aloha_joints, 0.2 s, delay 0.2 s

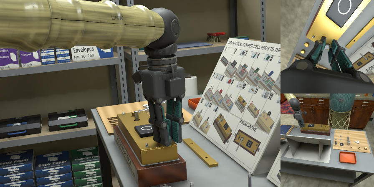R joints 107 67 69 113 -86 -82 -68, 662 -378 104, 0 0 -100, 92 38 0, 19. Torso joints 644. Camera 509 -1206 381, 12 97 -21, 99 -14 -8
[1.868, 1.169, 1.198, 1.976, -1.501, -1.434, -1.184, 0.17, 0.644]

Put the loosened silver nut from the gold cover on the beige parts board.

[1.878, 1.168, 1.188, 1.978, -1.500, -1.429, -0.355, 0.17, 0.643]
